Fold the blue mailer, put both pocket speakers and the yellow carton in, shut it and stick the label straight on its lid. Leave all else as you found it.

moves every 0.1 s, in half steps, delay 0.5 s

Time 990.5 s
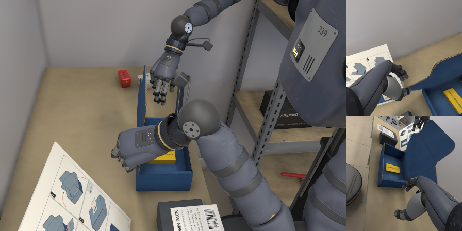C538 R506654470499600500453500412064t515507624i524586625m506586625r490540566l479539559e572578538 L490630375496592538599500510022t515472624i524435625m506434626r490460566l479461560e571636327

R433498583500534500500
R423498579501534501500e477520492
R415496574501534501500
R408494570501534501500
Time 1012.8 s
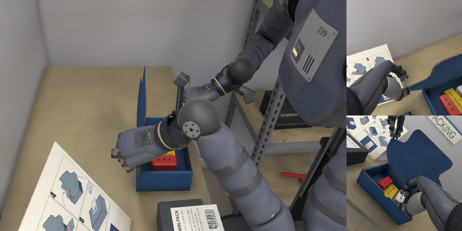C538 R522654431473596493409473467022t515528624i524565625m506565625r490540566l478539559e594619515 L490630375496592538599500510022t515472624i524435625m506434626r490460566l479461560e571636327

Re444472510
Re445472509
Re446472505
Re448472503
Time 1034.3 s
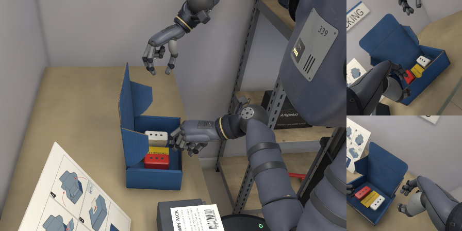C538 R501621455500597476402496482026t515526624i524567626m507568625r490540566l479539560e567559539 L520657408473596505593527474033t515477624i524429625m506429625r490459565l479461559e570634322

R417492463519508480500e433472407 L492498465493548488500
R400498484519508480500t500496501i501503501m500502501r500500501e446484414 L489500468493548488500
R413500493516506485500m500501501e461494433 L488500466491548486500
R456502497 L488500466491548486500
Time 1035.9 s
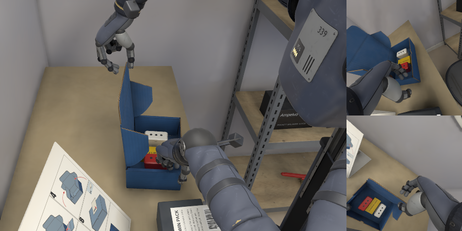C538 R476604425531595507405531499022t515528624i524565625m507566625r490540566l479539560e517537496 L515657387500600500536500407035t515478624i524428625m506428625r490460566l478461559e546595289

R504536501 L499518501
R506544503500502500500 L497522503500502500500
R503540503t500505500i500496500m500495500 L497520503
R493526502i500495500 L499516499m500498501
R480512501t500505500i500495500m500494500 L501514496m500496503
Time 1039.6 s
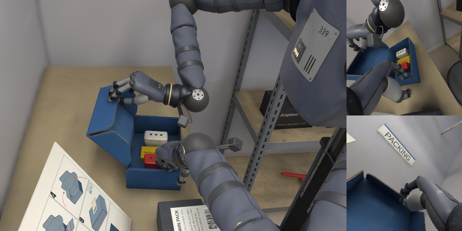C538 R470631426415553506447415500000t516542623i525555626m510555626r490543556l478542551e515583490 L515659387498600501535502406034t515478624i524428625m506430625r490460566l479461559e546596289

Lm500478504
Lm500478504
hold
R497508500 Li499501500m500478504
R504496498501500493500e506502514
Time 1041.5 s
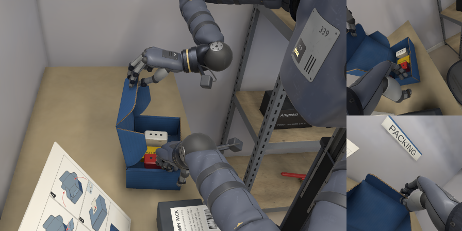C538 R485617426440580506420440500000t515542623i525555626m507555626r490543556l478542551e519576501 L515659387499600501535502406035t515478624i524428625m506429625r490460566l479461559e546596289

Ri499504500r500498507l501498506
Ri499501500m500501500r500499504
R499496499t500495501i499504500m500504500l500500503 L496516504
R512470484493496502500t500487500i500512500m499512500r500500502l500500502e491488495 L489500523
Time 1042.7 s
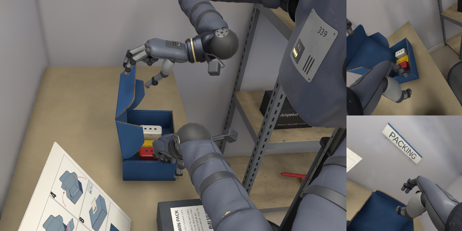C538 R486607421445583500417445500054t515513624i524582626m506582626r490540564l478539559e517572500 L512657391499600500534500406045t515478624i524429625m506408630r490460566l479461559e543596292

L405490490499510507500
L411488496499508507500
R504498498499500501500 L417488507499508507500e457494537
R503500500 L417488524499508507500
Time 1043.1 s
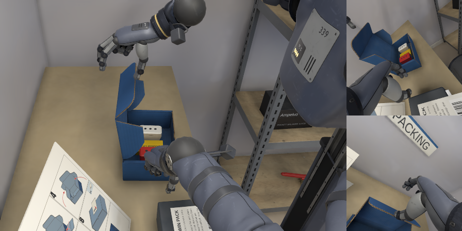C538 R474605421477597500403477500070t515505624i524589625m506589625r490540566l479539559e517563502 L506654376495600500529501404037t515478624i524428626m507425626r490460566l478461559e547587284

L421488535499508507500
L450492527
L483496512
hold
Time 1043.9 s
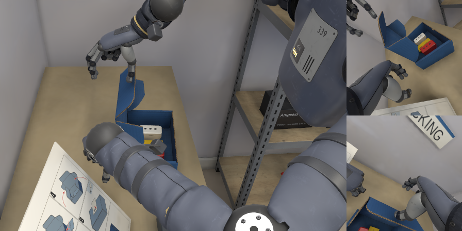C538 R470609421490599499401490500070t515505624i524589625m506589625r490540566l479539559e517564501 L470649379487599500518502402035t515478624i524428626m506428625r490460566l478461559e531585298

L501502501
hold
hold
hold
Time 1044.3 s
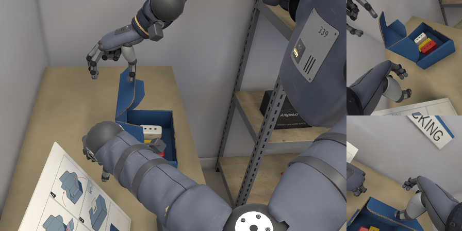C538 R471609421490599499401490500070t515505624i524589625m506589625r490540566l479539559e517564501 L471649379486599500518502402035t515478624i524428626m506428625r490460566l478461559e531586298

hold
R503512520501496499500
R511524535500492497500
R525528535499492499500
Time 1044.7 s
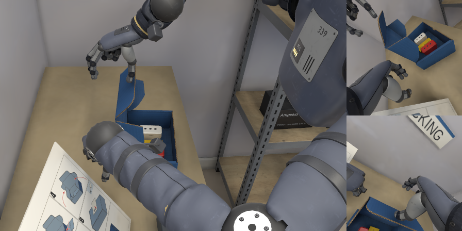C538 R470609421490599499401490500070t515505624i524589625m506589625r490540566l479539559e517564501 L471649380486599500518502402035t515478624i524428626m506428625r490460566l478461559e531586298

R536524523500494500500 L500502508
R548520510500498503500e515506519 L497522538500498500500
R558518502500500503500 L497542571500496500500
R561520502500500506500 L496548586500496500500
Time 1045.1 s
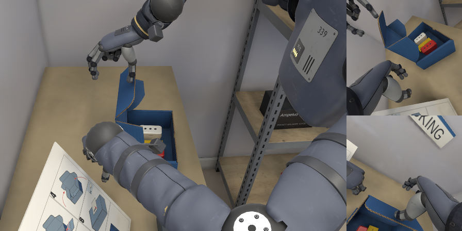C538 R471611423490600500400490498070t515505625i524589625m506589625r490540566l479539559e517564503 L470649379486599500518502402035t515478624i524428626m506428625r490460566l478461559e531586298

R561524505500500506500t501499500 L497544588500496500500e473524570
R560530504500500506500 L499536584501496501500e477518566
R555534502500500506500 L501528578500496503500
R548538501499500507500 L502520571
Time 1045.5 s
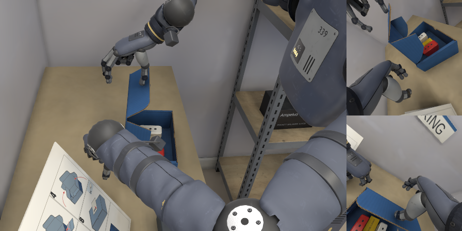C538 R480616427489599499401489494070t515505625i524589625m506589625r490540566l479539559e523567510 L470652385486599500519502402035t515478624i524428626m506428625r490460566l478461559e530587301

R541538500499500507500 L504512566500498500500
R534540502500500508500t500499500 L505508565
R528538502500500508500 L506506563
R516524501t500498500e501514496 L509504558
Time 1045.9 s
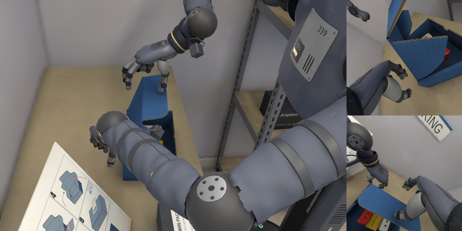C538 R492621428485599499401485494070t515505625i524589625m506589625r490540566l479539559e525571511 L469661403487599500522502402035t515478624i524428626m506428625r490460566l478461559e524592316

R506508500 L507502551
Rt499499499 L505500530
L502498510
hold
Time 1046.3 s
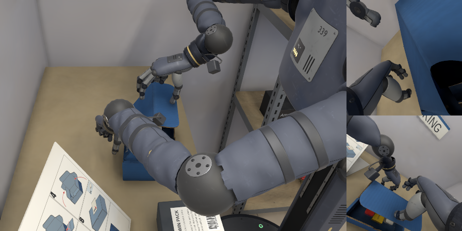C538 R500629429479598498402479494070t516505625i524589625m506590625r490540566l479539559e527578511 L470664418487599499523502403035t515478624i524428626m506428625r490460566l478461559e521595328

L500500500
L500500500
hold
R501500499t500500501
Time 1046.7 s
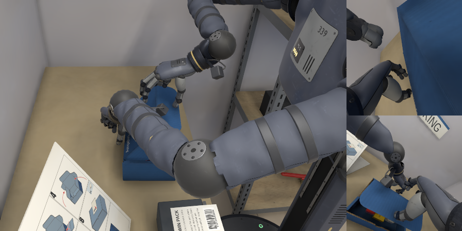C538 R502631429478598498403478495071t515504624i524589625m506590625r490540566l479539559e527580511 L472664427486599499523502403035t515478624i524428626m506428625r490460566l479461559e520596337

L501498499
hold
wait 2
R507518501500500511500t500501500 L504500501
R514534502499500521500 L509500503
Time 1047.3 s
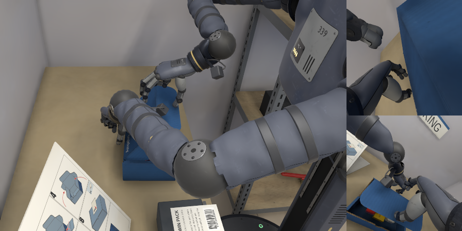C538 R502631429478598498403478495071t515504624i524589625m506590625r490540566l479539559e527580511 L472664427486599499523502403035t515478624i524428626m506428625r490460566l478461559e520596337

R517542502498500526500t500501500 L507500501
R511540502498500526500
R504538501498500520500
R497538500499500513500e504520493
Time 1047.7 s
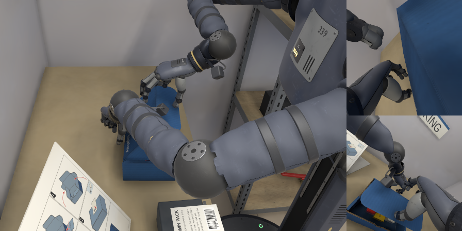C538 R502631429477597498403477495071t515504625i524589625m506590625r490540566l479539559e527580511 L472664427486599499523502403035t515478624i524428626m506428625r490460566l478461559e520596336

R487538499
R482536499500500497500
R482534499501500490500
R486534500501500487500
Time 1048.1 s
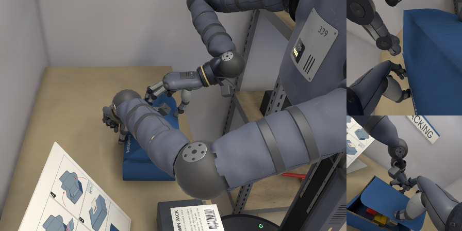C538 R504639429461592497408460495070t515504625i524589625m506590625r490540566l479539559e529589510 L473664427486599499523502403035t515478624i524428626m506428625r490460566l479461559e520596336

R492536500501500487500
R497534500501500487500t500504500e497500497
R500528500501500482500e494494497
R506520500501500479500t501505500e496492502
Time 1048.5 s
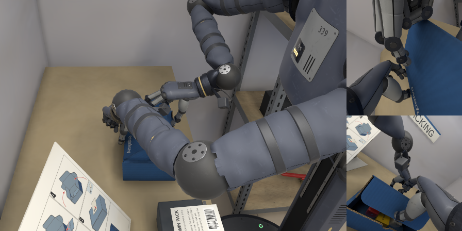C538 R502647429459591497409459495072t515503624i524589625m506590625r490540566l479539559e530592508 L473664427486599499523502403035t515478624i524428626m506428625r490460566l478461559e520596336

R516512501501500484500e500498503
R528510502t501506500i500499500m500498500e504506501
R531512502501500487500i500496501e503502503
R528514502502500477500t500508501i499494501m500493500r500500498l500500499e500496503
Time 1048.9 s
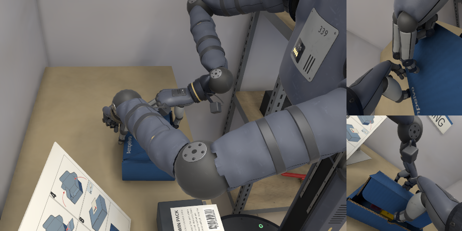C538 R502654429469595498405469494073t515502624i524589625m506590625r490540566l479539559e530592508 L473664427486599499523502403035t515478624i524428626m506428625r490460566l478461559e520596336

R518518501501500473500t499498500i500497500m500495500r500500501l500500501e497490503
R508522500501500476500m500496500r500500501
R503514500501500484500i500501500m500497500r500500501l500500501
R500506500m500497500
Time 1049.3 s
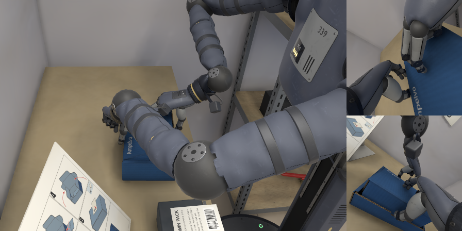C538 R505657429478598498403478494073t516506624i524592625m506594625r490540566l479539559e530592508 L473664427486599499523502403035t515478624i524428626m506428625r490460566l478461559e520597336

R501504501500500497500i500501500m500497500
hold
R501498501t500505500i500498499m500494500 L499496499
R501466501t500513501i500489500m500487501 L493476496
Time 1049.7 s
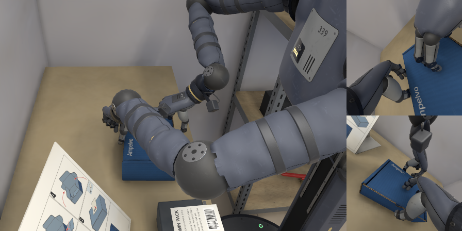C538 R509660429495600499400495494068t515506624i524588625m506590625r490540566l478539560e529590508 L473664427486599499523502403035t515478624i524428626m506428625r490460566l478461559e520596336

R497434503501498499500t500513500i500488500m500488500 L487452491e487470485
R482446516503484497500t500512500i500487500m500488500 L485440489
R470478532503470494500t500509500i500489500m500490500 L487442482503500500500t500497500i500505500m500505500
R462496541503464494500t500503500i500495500m500495500e530440553 L494450445516494507500
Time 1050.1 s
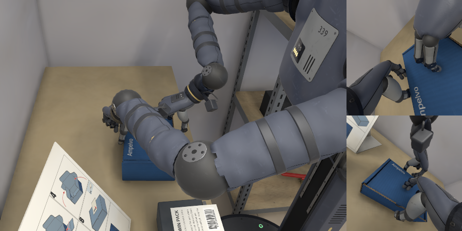C538 R509660429496600499400496494070t515505624i524589626m506590625r490540566l478539560e529590509 L473664427486599499523502403035t515478624i524428626m506428625r490460566l478461559e520596336

R459500544503464494500t500502500i500496500m500496500 L508460409529486513500t500496500
R460498540504464493500t500499500i500499500m500499500 L526460390537484516500t501500500m500501500
R462496535504464493500t501506499i500496499m500497499r500500499l501500499 L542456394542486517500t500495499i500503499m500503499r500500499l500499499
R460498540503464494500t500503500i500499500m500499500r500500499l501500500 L559452407540490518500t500498500i500500499m500501500r500499500l500499500
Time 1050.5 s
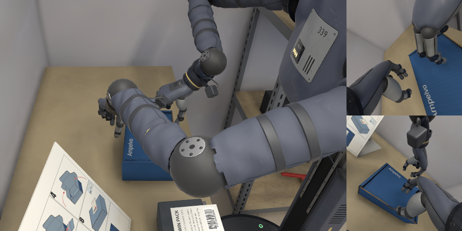C538 R507651431498600500401498486042t515519624i524575625m506575625r490540566l478539560e529584512 L470654425486599500523503403035t515478624i524428626m506428625r490460566l478461559e518592334

R459500544503464494500t500506499i500497500m500497500l500500499 L574452424540492518500t500497500i500502500m500502500
R459500544503464494500t500499500i500501500m500501500r500500501l500500501 L587454439542494517500t500494499i500503500m500503499r500499498l501500499
R459498538504464496500t500499500m500501500l500500501 L597456449543498516500t500501501i500499501m500499500r500500501l501500501
R459498535504462496500i500501500m500501500l501500500 L602460458544498514500r500501501
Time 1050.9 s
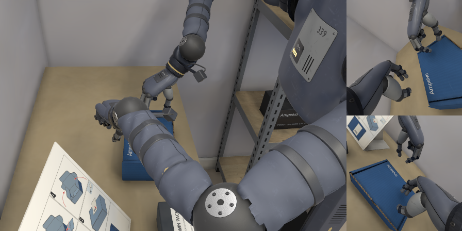C538 R498651441503600503408504460034t515521625i524570625m506570625r490540566l478539560e536572522 L473644407476595519530526408027t515475624i524433626m506433625r490460566l478461559e526592311

R457498537504462496500e484472491 L602468467544498511500
R457500540503464494500e488492492 L597478475544494508500t500501500i500499500
R462500535503466494500e494512495 L589486481544490506500
R477500522501478496500e497514497 L576498480542484501500
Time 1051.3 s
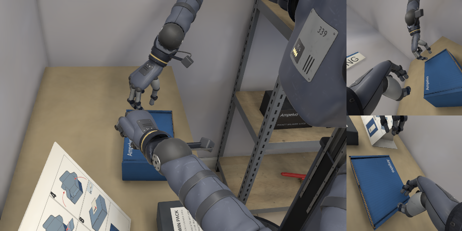C538 R490651450506600506422509438028t515526624i524568625m506569625r490540566l479539560e538564525 L488633392462582544530555422019t515470624i524436625m506436625r490459565l479461559e550596286

Re499506499 L566510474540478499500
L557526466534472496500
L550538462527466495500
L544546462521464492500
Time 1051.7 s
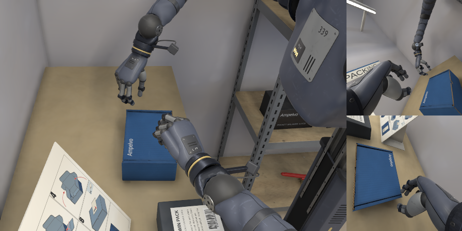C538 R480650458508599511442513420030t515524624i524569625m506569625r490540567l479539560e536558524 L509626386454560565526579445025t515473625i524433626m506433625r490460566l479461560e574597276

L541550465517464491500
L539550468511468491500
L536546470505472491500
L533542473503474491500
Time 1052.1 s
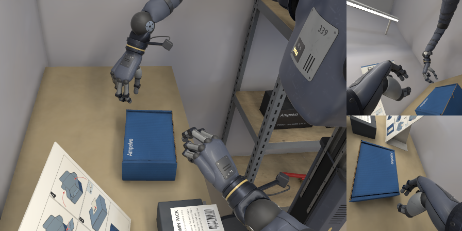C538 R479650459508599511447514416030t515524624i524569625m506569625r490540567l479539560e535560523 L522628380443543570535590474025t515473624i524433626m506433625r490460566l479461560e590600275

L532540475500476492500
L533540476500478492500
L535538478498480490500
L535536478498480490500
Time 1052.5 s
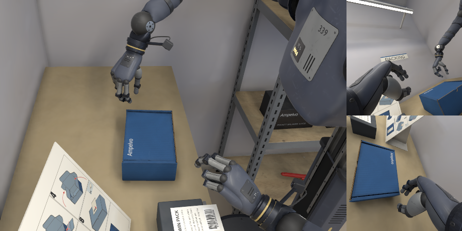C538 R479650460508599511447514416030t515524624i524569625m506569625r490540567l479539560e535560523 L530638372429540558544589493025t515473624i524433626m506433625r490460566l479461560e602603278

L536536479497480492500
L540536477495480490500
L540534477495480490500e526504510
L526520486496488493500
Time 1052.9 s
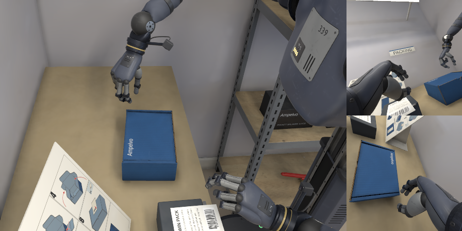C538 R479650459508599511447514416030t515524624i524569625m506569625r490540567l479539560e535560523 L537647366422544545550587502025t515473624i524433626m506433625r490460566l479461560e610606281

hold
L500500500
hold
L496502499
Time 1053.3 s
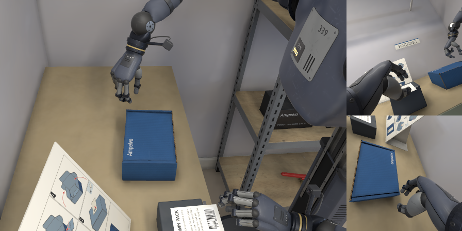C538 R479650459508599511447514416030t515524624i524569625m506569625r490540567l479539560e535560523 L545655361420551532555583508025t515473624i524433626m506433625r490460566l479461560e617606284

L480514498
L466524495
L459522494
L464514494
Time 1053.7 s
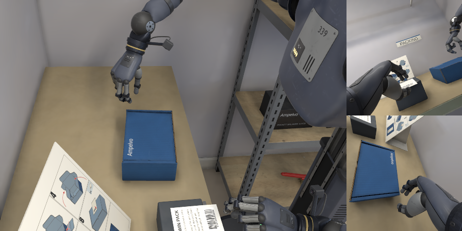C538 R479650459508599511447514416030t515524624i524569625m506569625r490540567l479539560e536560523 L547657359420553529557582508025t515473624i524433626m506433625r490460566l479461560e618607285

L479506496
hold
hold
Lt500495500i500505500m500504500
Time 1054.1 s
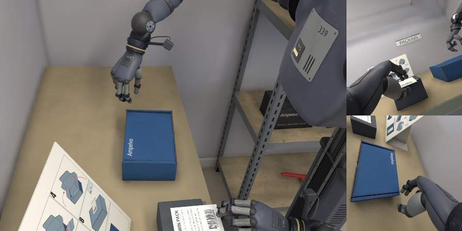C538 R479650460508599511447514416030t515524624i524569625m506569625r490540567l479539560e536560523 L542660359420552529557582509025t515473624i524433626m506433625r490460566l479461560e617609286

Lm500505500
Lt500495500i500506500m500505500
Lt500495500i500506500m500505500
Lt500496500i500506500m500505500
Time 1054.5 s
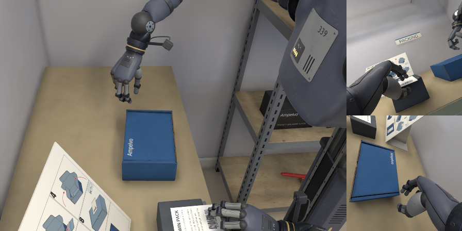C538 R479650459508599511447514416030t515524624i524569625m506569625r490540567l479539560e536560523 L539661358420553529557582509025t515473624i524433626m506433625r490460566l479461560e615610286

Lt500496500i500506500m500505500
Lt500495500i500506500m500505500
Lt500495500i500506500m500505500
Lt500497500m500501500
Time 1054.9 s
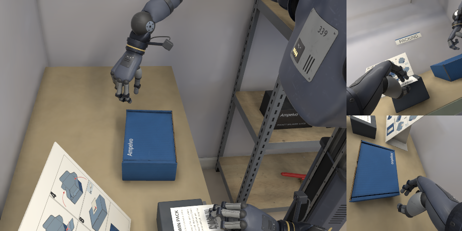C538 R479650459508599511447514416030t515524624i524569625m506569625r490540567l479539560e536560523 L539661358420553529557582508014t515468624i524439626m506438625r490460566l479461560e615610286

Lt500496498i499502498m500503498r500500499l500500499
Lt501492497i499503498m499505497r500500497l500500497
Lt501489495i498505497m499507496
Lt501491497r500500497
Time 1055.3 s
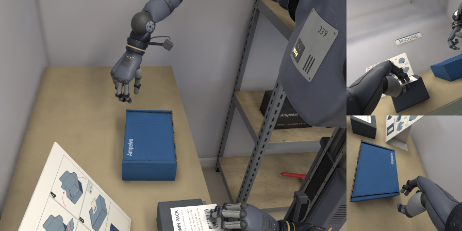C538 R479650459508599511447514416030t515524624i524569625m506569625r490540567l479539560e536560523 L539661358420553529557582508004t515463625i524446626m507443626r490460566l479461560e615610286

Lr500500497l501500498
Lt501493498r500500497l501499498
Lr500500497l501499498
Lr500500497l500500498
